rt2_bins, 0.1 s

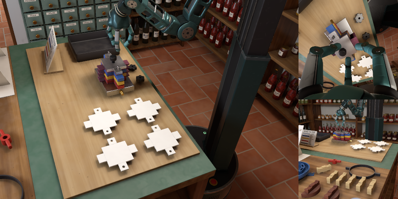R 470 48 195, 0 0 -100, -82 57 0, 43, tips 0 -30 152, 26 15 152, -26 15 152. Base. Camera 363 1169 856, -3 -76 -65, -100 -1 6

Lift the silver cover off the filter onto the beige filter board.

0 133 134 125 128 128 128 180 128 128 128 128 128 128 128 128 128 128 128 128
